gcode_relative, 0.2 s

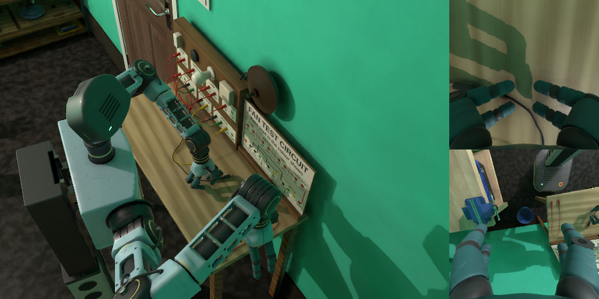R 315 -355 436, 0 0 -100, 0 100 0, 112, tips 19 -66 131, 19 66 131, -19 66 131, -19 -66 131. L 382 131 4, 3 -21 -98, -99 -15 0, 24, tips 19 20 109, 19 -20 109, -19 -21 110, -19 20 110. Base. Camera 52 -763 1382, 26 58 -77, 92 -39 2

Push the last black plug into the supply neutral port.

T2 G91 G1 X3.6 Y-2.6 Z18.8 A0.6 B0.2 C-6.7 S24.2
T2 M100 (ring) 0.0 -0.3 -1.1
